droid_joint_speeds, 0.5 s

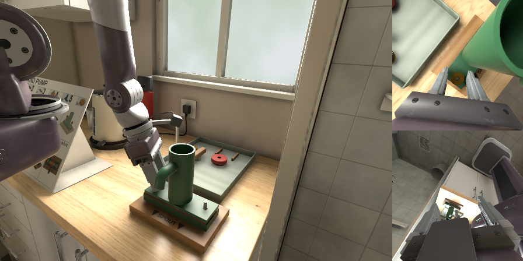R joints 4 7 -5 133 34 51 27, 342 -112 324, 3 43 -90, -80 -53 -28, 94. L joints 66 -19 87 106 -49 -16 -168, 198 383 74, 30 17 -94, 47 -88 0, 43. Torso joints 860. Base. Camera 493 44 375, -47 81 -35, 85 52 6

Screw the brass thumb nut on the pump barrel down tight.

[0.00, -0.01, 0.00, 0.00, 0.00, 0.00, 0.00, 0.00, 0.27, 0.67, -0.61, 0.04, -1.35, -0.12, -0.12, 0.76, -0.001, 0.000, 0.000, 0.000]
